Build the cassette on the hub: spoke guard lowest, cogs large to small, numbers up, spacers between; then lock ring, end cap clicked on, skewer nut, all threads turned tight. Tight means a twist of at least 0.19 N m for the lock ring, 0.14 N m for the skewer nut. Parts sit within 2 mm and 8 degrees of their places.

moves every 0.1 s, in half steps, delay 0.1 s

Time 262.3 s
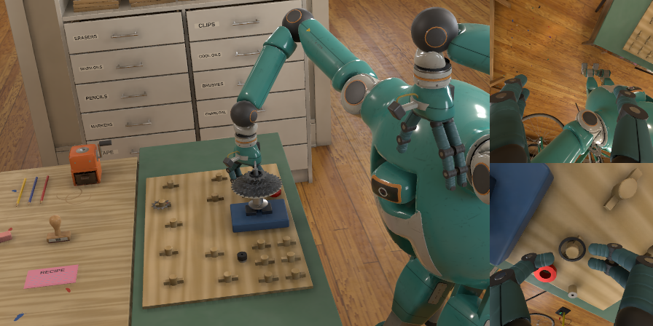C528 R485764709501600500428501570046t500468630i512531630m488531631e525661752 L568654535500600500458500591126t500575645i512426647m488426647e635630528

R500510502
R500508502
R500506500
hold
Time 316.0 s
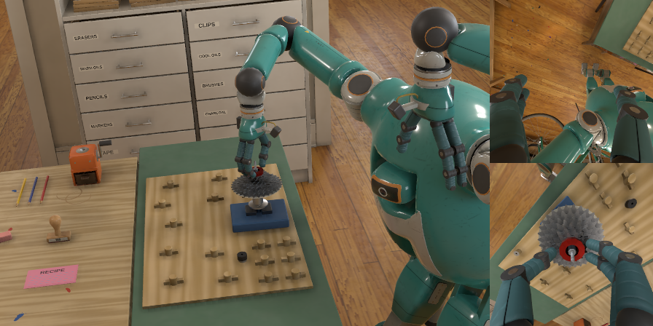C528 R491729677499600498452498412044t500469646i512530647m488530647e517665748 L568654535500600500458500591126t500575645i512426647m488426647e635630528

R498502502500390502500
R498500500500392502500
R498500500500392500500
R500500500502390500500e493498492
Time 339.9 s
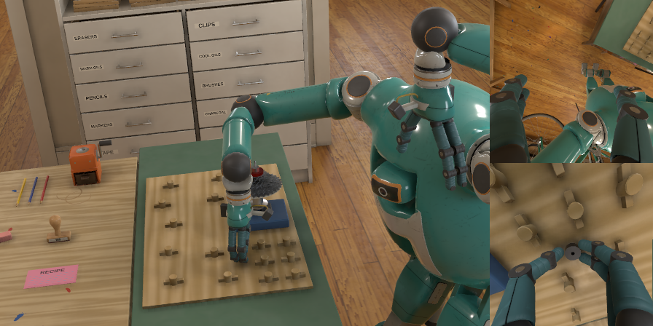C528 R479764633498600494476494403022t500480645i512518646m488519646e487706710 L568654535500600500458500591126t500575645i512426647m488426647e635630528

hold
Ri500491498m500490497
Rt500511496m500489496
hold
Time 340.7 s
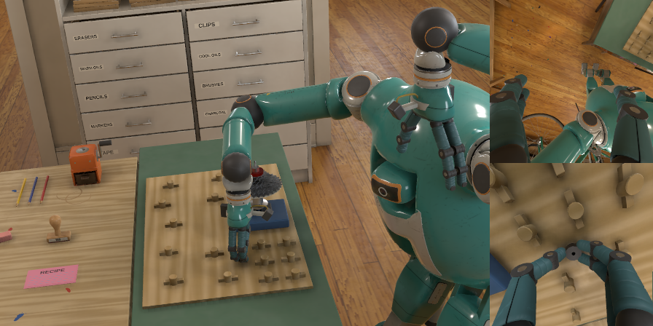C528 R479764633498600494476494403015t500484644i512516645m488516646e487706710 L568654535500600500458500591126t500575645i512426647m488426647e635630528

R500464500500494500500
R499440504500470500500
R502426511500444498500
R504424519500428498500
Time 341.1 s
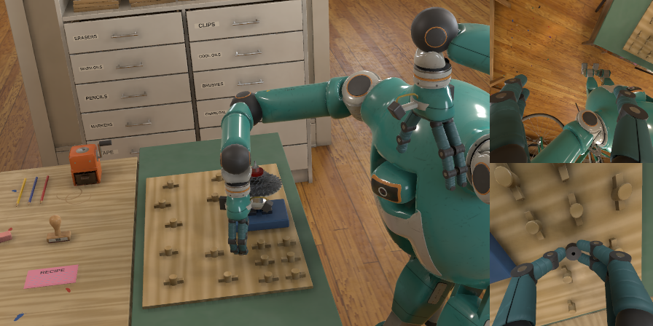C528 R479757633499600494485494401015t500484644i512516645m488516646e487702711 L568654535500600500458500591126t500575645i512426647m488426647e635630528

R505430524500418500500
R506432530500414500500
R507434536500414500500
R508438540500414500500
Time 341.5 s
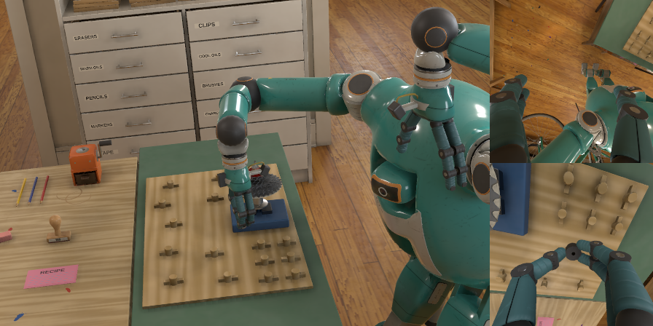C528 R481741639502600495544494410015t500484644i512516645m488516646e487693715 L568654535500600500458500591126t500575645i512426647m488426647e635630528

R509440543500414498500
R511442545500414498500
R511444545500412500500
R512446550500412500500e518468530
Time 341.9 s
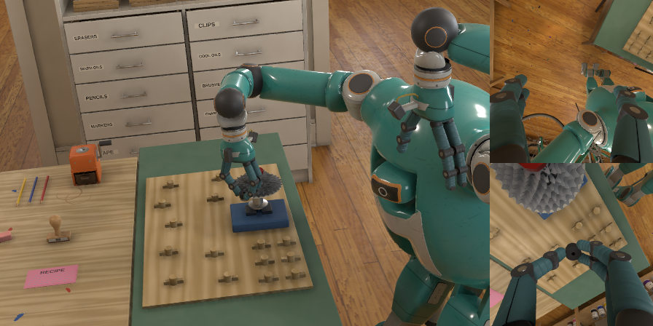C528 R483727648506600497589494456015t500484644i512516645m488516646e490686721 L568654535500600500458500591126t500575645i512426647m488426647e635630528

R512448551500414500500e525456538
R513454556500414500500e532452543
R514462562500414500500
R516476569500414500500
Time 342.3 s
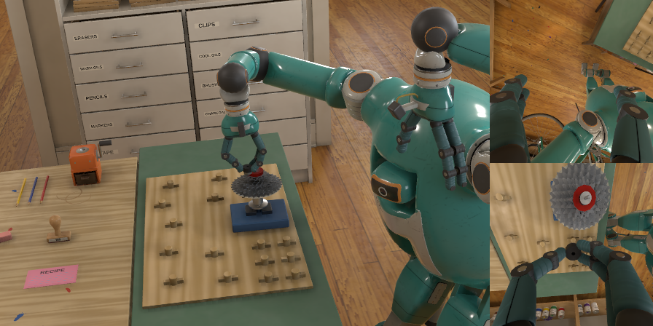C528 R486716660506600501598494521015t500484644i512516645m488516646e495677730 L568654535500600500458500591126t500575645i512426647m488426647e635630528

R516492569500420500500
R514512558500446500500
R509528543502474500500
R506526522
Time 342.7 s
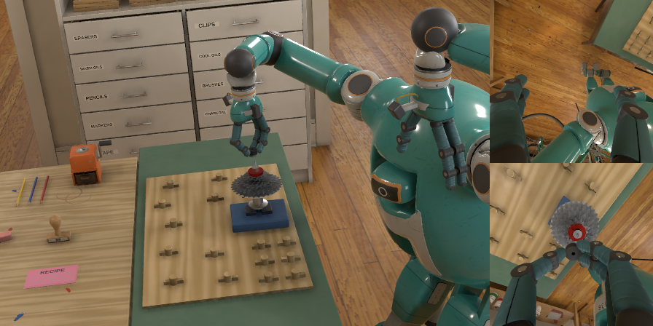C528 R490714674504600504572494569015t500484644i512516645m488516646e507671742 L568654535500600500458500591126t500575645i512426647m488426647e635630528

R501518506500498500500
R498510500
hold
hold
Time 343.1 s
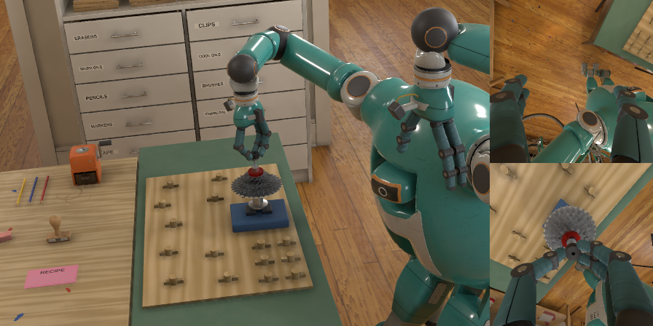C528 R490718677504600505569494572015t500484644i512516645m488516646e510670744 L568654535500600500458500591126t500575645i512426647m488426647e635630528

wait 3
R498502502
R498506502
R500508500
R500508500
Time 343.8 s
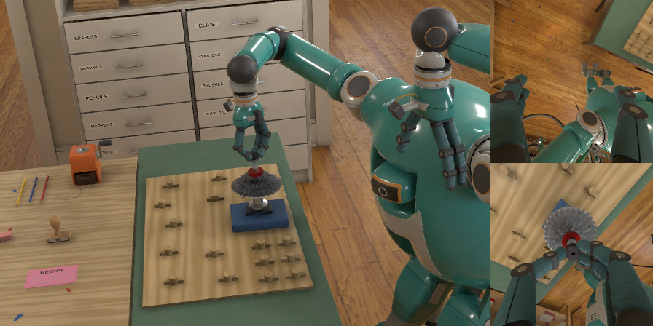C528 R490719677504600505570494572015t500484644i512516645m488516646e510670744 L568654535500600500458500591126t500575645i512426647m488426647e635630528

R500508500
R500510500
R500510500
R500508500
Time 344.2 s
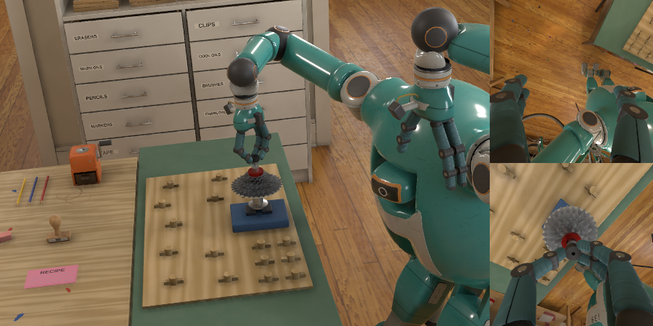C528 R490721677504600505569494572015t500484644i512516645m488516646e510670745 L568654535500600500458500591126t500575645i512426647m488426647e635630528

R500508500
R500508500
R500506500
R498504500
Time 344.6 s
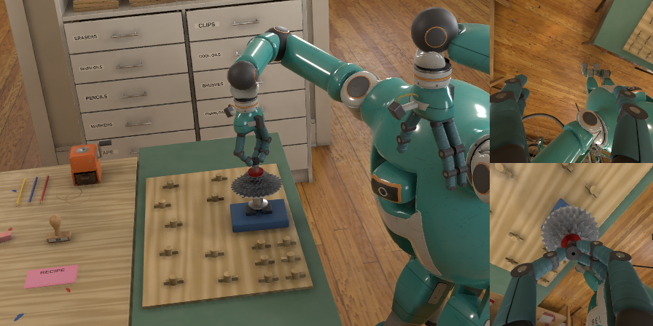C528 R490723677504600505569494572015t500484644i512516645m488516646e510671745 L568654535500600500458500591126t500575645i512426647m488426647e635630528

hold
R500500500
hold
hold
hold
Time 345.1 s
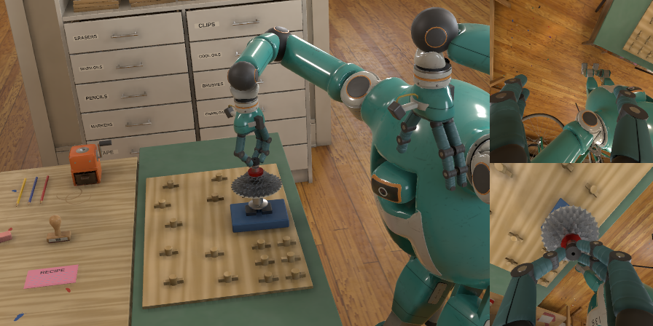C528 R490723677504600505569494572015t500484644i512515645m488516646e510671745 L568654535500600500458500591126t500575645i512426647m488426647e635630528

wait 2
R498500502500548500500
R497500504500596500500t500518492i500487495m500484494
R499500506500612500500t500521490i500484494m500481493
R501500506500614500500t500522489m500480492
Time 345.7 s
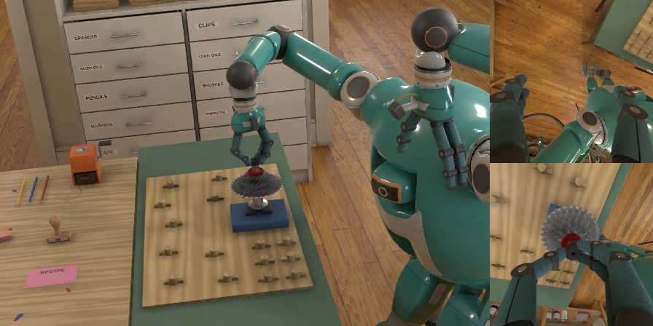C528 R490723677506600502594494533014t500485644i512515645m488516646e511670745 L568654535500600500458500591126t500575645i512426647m488426647e635630528

R501500506500614500500
R501500506500612500500
R503500505500612498500
R503500505500614498500
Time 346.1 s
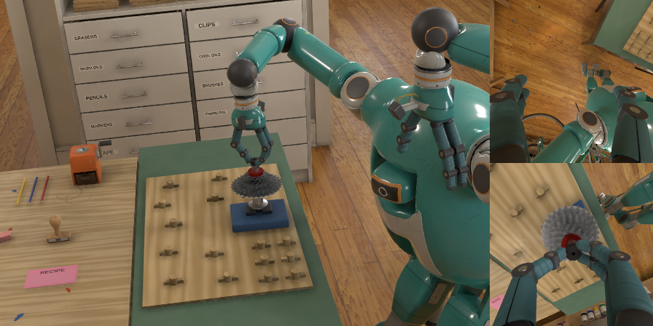C528 R490723678505600497586494450013t500485644i512515645m488516646e516666748 L568654535500600500458500591126t500575645i512426647m488426647e635630528

R504500503500614500500
R506500501500612500500
R506500501500612498500
R504500499500614498500
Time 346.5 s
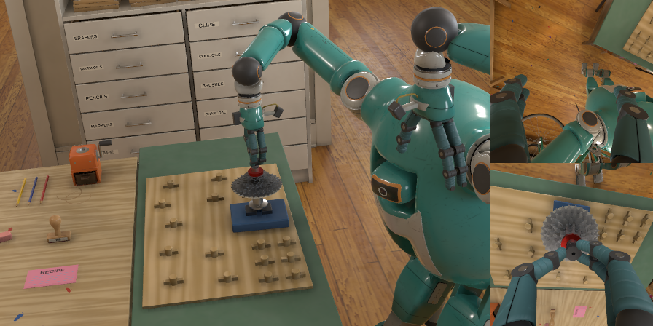C528 R491723678501600494518494402013t500485644i512515645m488516646e520662750 L568654535500600500458500591126t500575645i512426647m488426647e635630528

R504500499500614498500
R505500497500612498500
R503500496500612498500
R503500496500614500500
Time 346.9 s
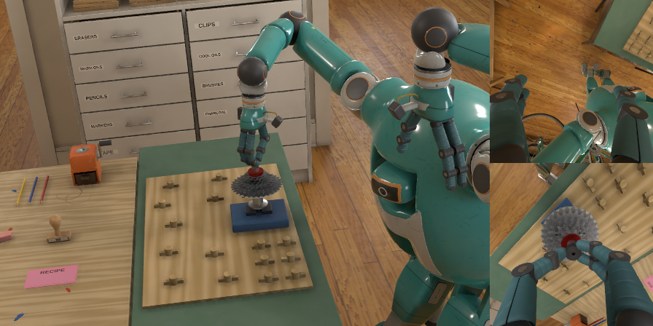C528 R492723678496600496437494423013t500485644i512515645m488516646e521662750 L568654535500600500458500591126t500575645i512426647m488426647e635630528

R501500494500614500500
R501500494500612498500
R499500494498614498500
R499500494500614500500e478514489
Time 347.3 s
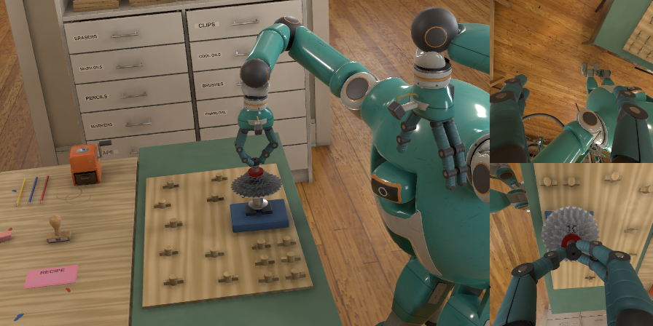C528 R492723677494600500400494498013t500485644i512515645m488516646e517665748 L568654535500600500458500591126t500575645i512426647m488426647e635630528

R497500495500614500500
R497500495500612498500
R496500497500614498500
R495500497500610500500t500516493i500488495m500485494
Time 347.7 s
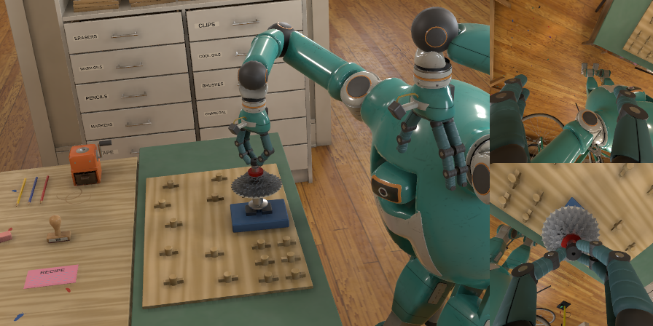C528 R491723676496600505434494575013t500485644i512515645m488516646e512668746 L568654535500600500458500591126t500575645i512426647m488426647e635630528

R496500499500586500500t500506498i500496499m500495499
R496500499500558500500t500499500i500501500m500501500
R498502500500532500500t500498500i500502500m500502500
Rt500497500i500503500m500503500
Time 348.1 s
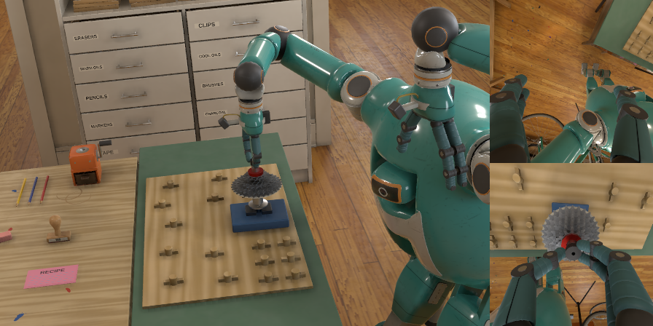C528 R491723676499600506485494599017t500483644i512516646m488518646e510670744 L568654535500600500458500591126t500575645i512426647m488426647e635630528

hold
Ri500502500
R500500500500492500500i500502500
R504498501500450500500i500501500
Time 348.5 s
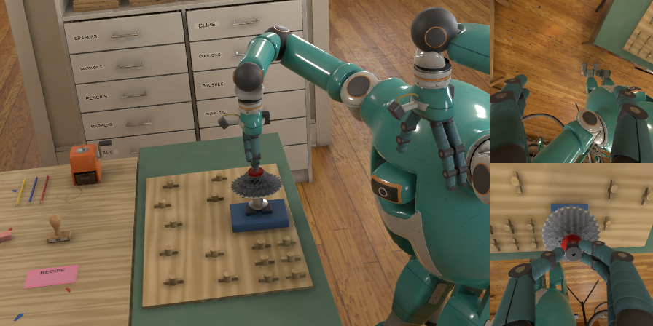C528 R491723676499600506486494599021t500481644i512519646m488520646e510670744 L568654535500600500458500591126t500575645i512426647m488426647e635630528

R505498503500406500500m500501500
R505500505498386502500t500499500i500501500
R504500503498382502500t500498501i500502501
R502500502500382500500t500497501m500501500
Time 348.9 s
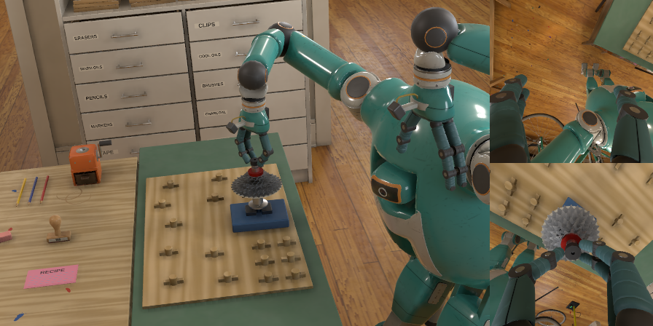C528 R492723677495600504426494567023t500480644i512520646m488521646e513668746 L568654535500600500458500591126t500575645i512426647m488426647e635630528

R499498504500382500500m500501500
R499498504500384502500t500498500i500501500m500501500
R499500504500384502500
R499500504500382500500t500499500
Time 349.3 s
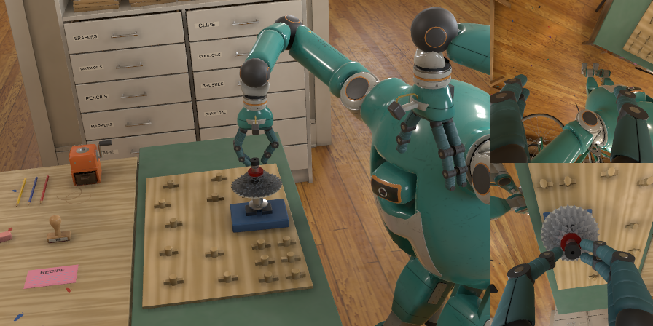C528 R492723677494600499402494484027t500478645i512521646m488521646e518664749 L568654535500600500458500591126t500575645i512426647m488426647e635630528

R498500502500382500500
R496500501500382500500
R496500501500382502500
R498500502500382502500
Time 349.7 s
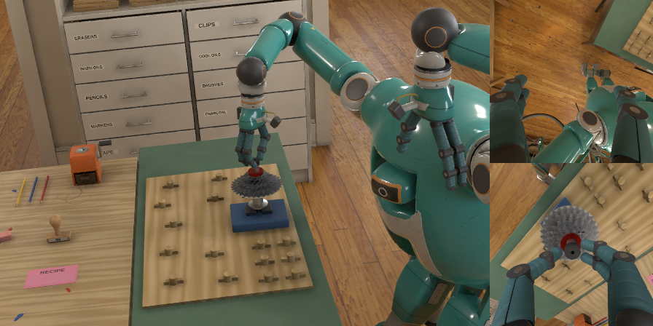C528 R491723678497600495451494413027t500477645i512522646m488522646e521662750 L568654535500600500458500591126t500575645i512426647m488426647e635630528

R498500502500382500500
R496500499500382500500
R496502497500382500500
R498500498500382502500
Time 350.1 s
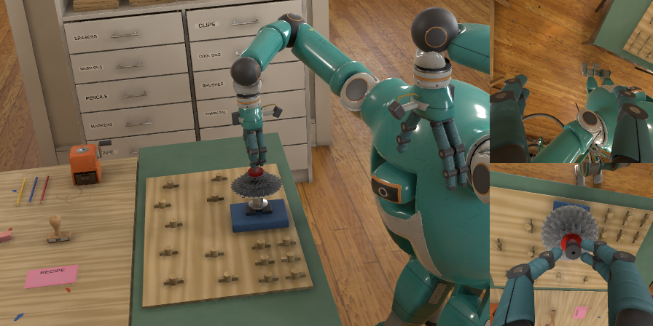C528 R490723678503600494538494408027t500477645i512522646m488522646e519663749 L568654535500600500458500591126t500575645i512426647m488426647e635630528

R498500498500382502500e481512492
R498500498500382502500
R499500496500382502500
R501502496502382500500
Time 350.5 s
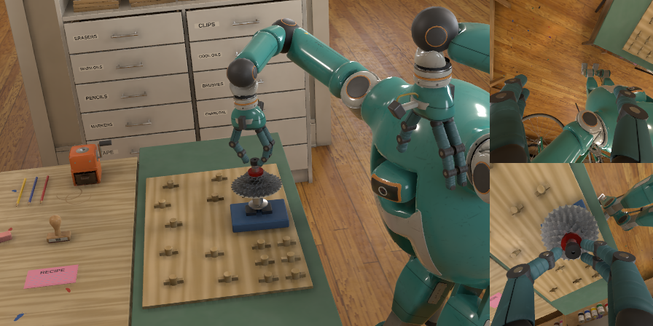C528 R490723677506600498596494473027t500477645i512522646m488522646e515666748 L568654535500600500458500591126t500575645i512426647m488426647e635629529

R501500496502384500500
R501500496500382500500e485512493
R502500498500386500500t500504500i500496500m500496500
R502500498500412502500m500495500
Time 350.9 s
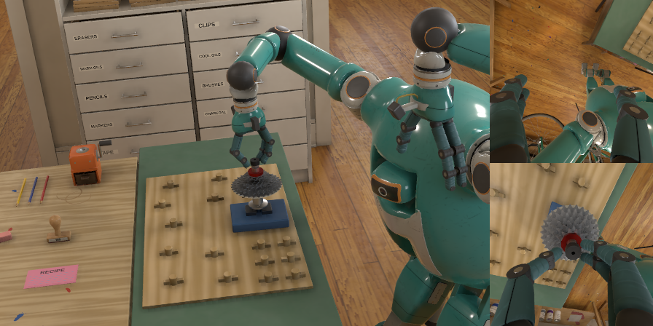C528 R490723677505600504581494558027t500477645i512522646m488522646e511670745 L568654535500600500458500591126t500575645i512426647m488426647e635630528

R502500498498440500500t500504500i500496500
R502500500500470500500t500504500i500496500m500495500
R500500500500492500500t500504500i500500501m500495500
Rt500499500i500499500m500498500
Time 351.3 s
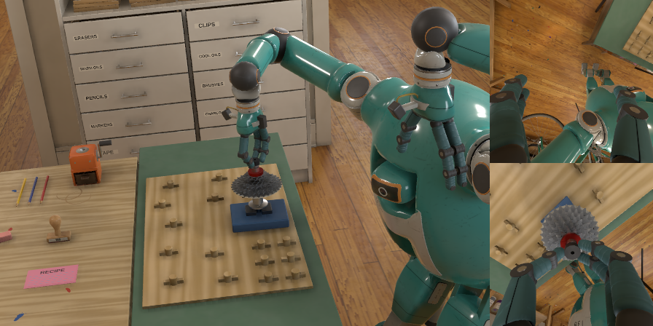C528 R491723677503600505554494584018t500482645i512518647m488516647e510671745 L568654535500600500458500591126t500575645i512426647m488426647e635630528

R500500500500500500500t500509496i500492497m500494497
R500500500500508500500t500517492i500485494m500487494
R498500502500550500500t500515493i500487495m500489495
R498500502500594500500t500516493i500487495m500488495
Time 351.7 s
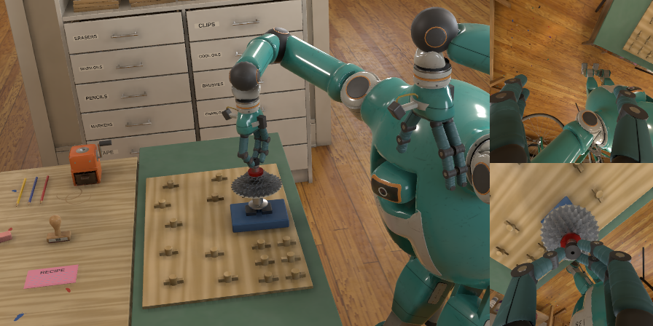C528 R491723677504600505560494580014t500484644i512516646m488514646e510671745 L568654535500600500458500591126t500575645i512426647m488426647e635630528

R497500504500614500500t500516493i500487495
R497500504500618500500t500519492i500485494m500486495
R499500504500618498500t500521490i500483493m500484493
R499498504500618498500t500522489i500481492m500482492
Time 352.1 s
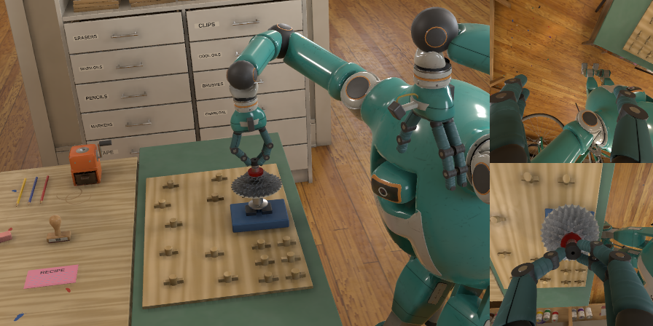C528 R490723677506600500600494507014t500485644i512516646m488514646e512669746 L568654535500600500458500591126t500575645i512426647m488426647e635630528

R501498504500618498500t500523489i500480492
R501498504500616500500
R501498504500616500500
R504498503500618498500
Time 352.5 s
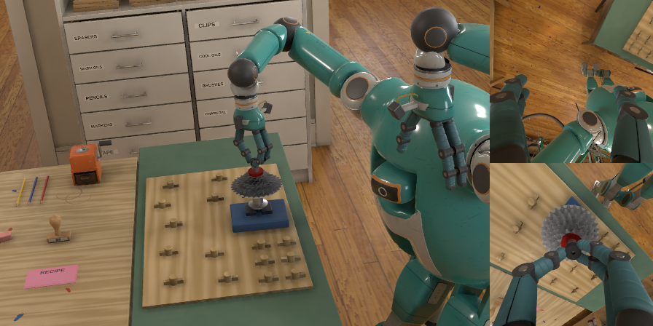C528 R490723678504600495568494427013t500485644i512516646m488514646e517665748 L568654535500600500458500591126t500575645i512426647m488426647e635630528

R504498503500618498500
R504498501500618500500
R504498501500618500500
R504498499500616498500
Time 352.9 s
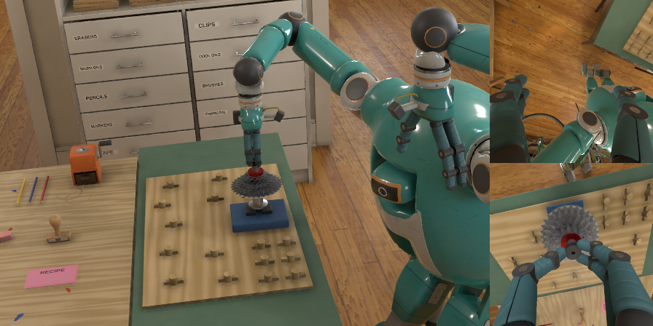C528 R491723678499600494484494401013t500485644i512516646m488514646e520662750 L568654535500600500458500591126t500575645i512426647m488426647e635630528

R502498498500616498500
R502498498500618500500
R503498496500618500500
R501498496500618500500
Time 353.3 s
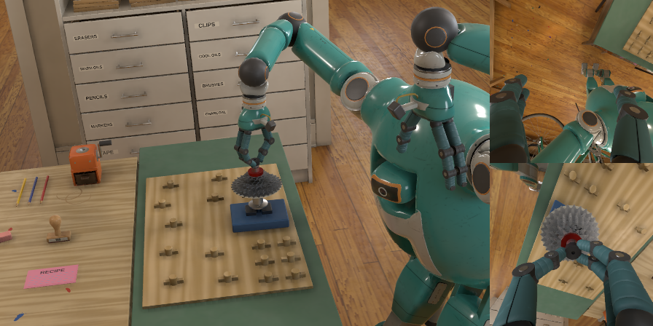C528 R491723678495600498413494451013t500485644i512516646m488514646e520662749 L568654535500600500458500591126t500575645i512426647m488426647e635630528

R501498496500618500500
R501500496498618500500e482512490
R499500496498618498500
R499498496500618498500
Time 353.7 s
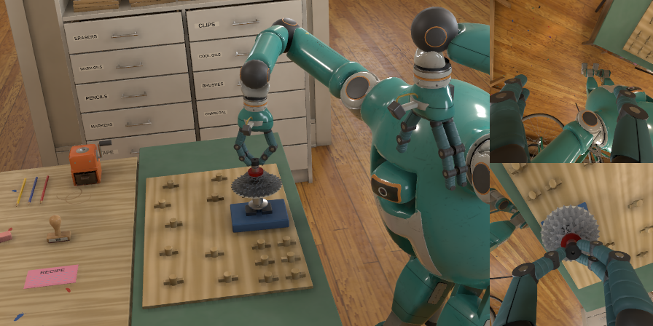C528 R492723677494600502407494537013t500485644i512516646m488514646e516666748 L568654535500600500458500591126t500575645i512426647m488426647e635630528

R496498497500618500500
R496500497500614500500t500517492i500485494m500486495
R498500498500590500500t500506498i500495499m500495499
R498500500500560500500t500499500i500501500m500501500
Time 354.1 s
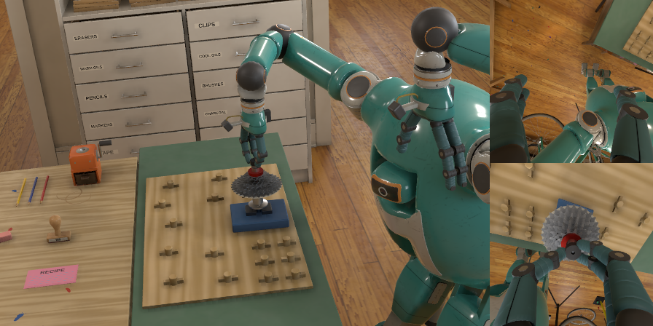C528 R491723677498600505467494594013t500485644i512516646m488514646e511669746 L568654535500600500458500591126t500575645i512426647m488426647e635630528

R498500500500532498500t500498500i500502500m500502500e498496498
Rt500497500i500503500m500503500
Rt500497500i500504500m500504500
hold
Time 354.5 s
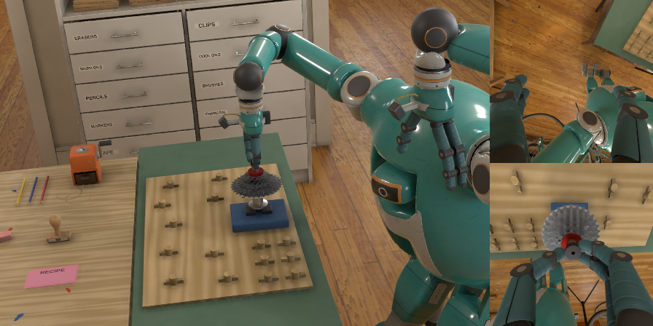C528 R491723677500600506487494599020t500482645i512519647m488518646e511669745 L568654535500600500458500591126t500575645i512426647m488426647e635630528

R502500500500496500500
R502500500500460502500t500498500m500502500
R502500500500412502500t500498500m500502500
R502500502500388500500t500498500
